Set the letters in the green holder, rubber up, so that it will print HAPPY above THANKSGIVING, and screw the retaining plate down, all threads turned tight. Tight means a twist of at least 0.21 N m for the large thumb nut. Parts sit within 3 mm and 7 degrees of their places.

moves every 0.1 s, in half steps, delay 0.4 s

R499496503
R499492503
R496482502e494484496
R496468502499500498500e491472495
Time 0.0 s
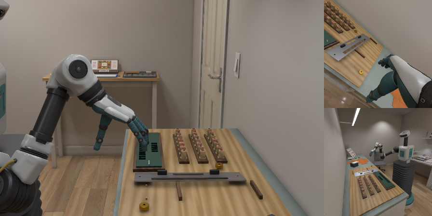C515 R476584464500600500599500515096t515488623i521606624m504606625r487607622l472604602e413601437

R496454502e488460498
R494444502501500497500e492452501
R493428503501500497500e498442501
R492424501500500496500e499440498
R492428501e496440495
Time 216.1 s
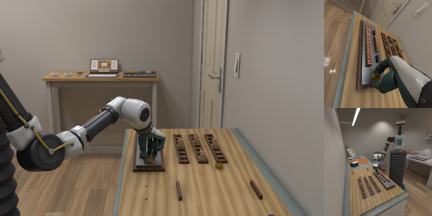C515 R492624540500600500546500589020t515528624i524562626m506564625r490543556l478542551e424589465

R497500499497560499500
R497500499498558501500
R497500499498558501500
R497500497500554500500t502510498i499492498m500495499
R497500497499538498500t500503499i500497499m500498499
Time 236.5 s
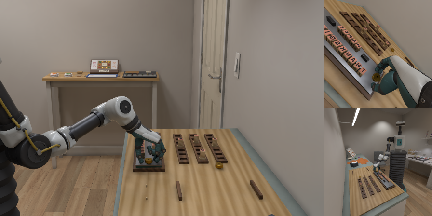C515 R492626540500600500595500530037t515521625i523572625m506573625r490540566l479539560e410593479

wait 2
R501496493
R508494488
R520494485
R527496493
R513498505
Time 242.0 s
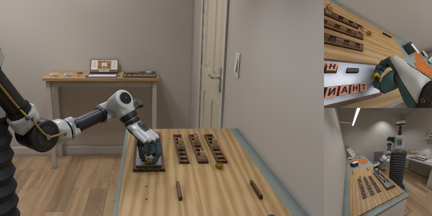C515 R492625539500600500589500454022t512527624i525564625m506565625r491542556l478542551e411587496

Rt502500500r499499504l501498505
hold
Rr500500502l501499504
Rt500511500i499490500m500489500r500500504
Rt501508499i499497500m500497499r500500503
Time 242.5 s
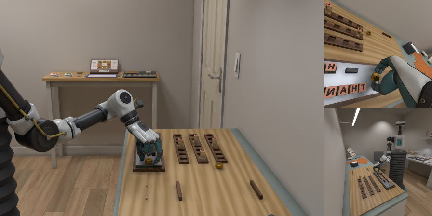C515 R492625539500600500589500454034t514522624i524571625m507571625r490540561l478540554e411587496

Rt500503500i500497500m500497500r500500502l500500501
Rt501505498i500497499m499497499
Rt502519495i499490498m499490498r500501498l500501498
Rt503531488i498485495m499485494r500500497l501500497
R498496501499512498500t504534486i497484494m499485493r500500497l501500497
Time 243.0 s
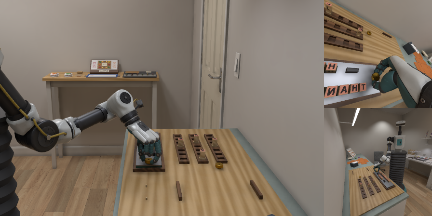C515 R492625539500600500589500454023t515527624i524566625m507566625r490540565l479539559e411587496

R497496499500532500500t504534485i497484494m499485493r500500497l501500497
R497496499500550500500m500485493r500500497
R499496498500558500500t506533486r500500497l500500498
R497496499500560500500t508533486r500501497l500500498
R497496499500558500500
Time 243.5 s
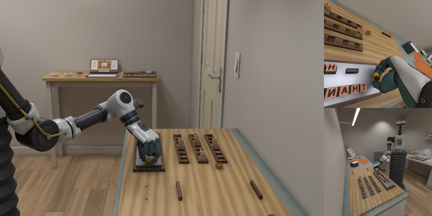C515 R492625540500600500586500450019t514529624i524564625m505563625r490540563l479539557e411586496

R499496498500558500500t511532486r500501498l500501498
R499496498500558500500
R499496498500548500500t513531487r500501498
R497494499500528500500
Rt516531487l500501499
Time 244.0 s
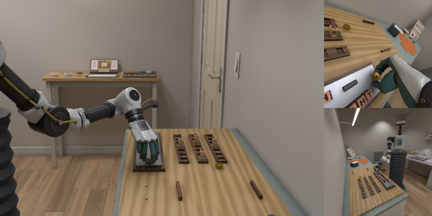C515 R492625539500600500554500416017t509530623i524563625m507563625r490541558l479540553e418579505

Rr499501499
R497496499500500500500
Rt517530488i497485495m499486494
hold
Rt513523492i498489497m499490496
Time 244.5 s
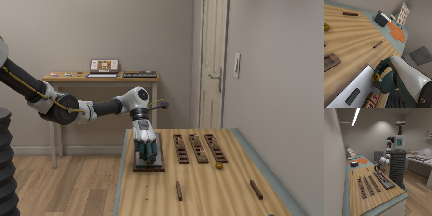C515 R492625539500600500530500405017t508530623i524563625m507562624r490542556l478541552e423571511

Rt504508498i499496499m500497499
Rt499499500i500501500m500501500
Rt499497500i500503500m500503500
Rt500496500i500505500m500505500
Rt504491500i500510500m500511500r500500503l500499502
Rt506491500i500506500m500508500r500499504l501498505
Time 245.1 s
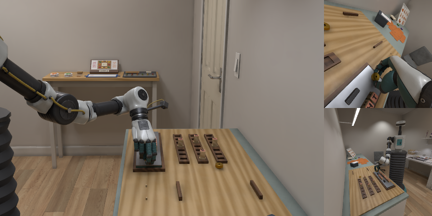C515 R491625539500600500530500405019t509529624i524564625m507563625r490543556l478541551e423571511

Rt505496500r500498507l500499504
R497496499500496500500r500499504
R497496499500472500500r500501503l500500502
R498496501500444500500t501501501r500500502
R496498500500426500500r500500502l501500502
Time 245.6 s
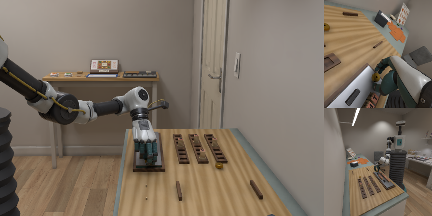C515 R492625539500600500530500405039t513519624i524573625m507573625r490542560l478540555e423571511

R497496499500422500500l501500502
R497496499500422500500r500500502
R498496501499426498500t500506500i500495500m500495500r500499502l501499502
R497498499499450498500t500513500i500489501m500489501r500499501
Ri500489501m500489501
